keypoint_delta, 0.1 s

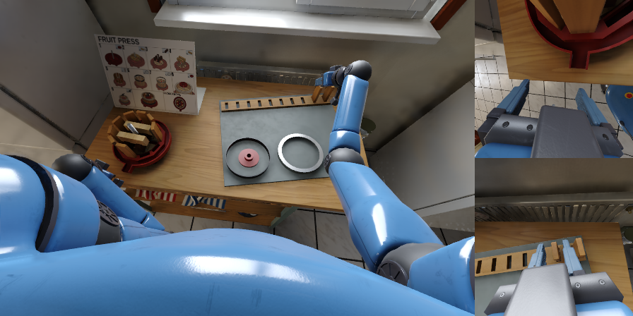R 379 556 684, -6 72 69, 100 0 9, 36. L -476 618 253, -30 92 27, 87 38 -32, 94. Base. Camera 686, 0 88 48, 100 0 0

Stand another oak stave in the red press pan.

R499516501 B500500500
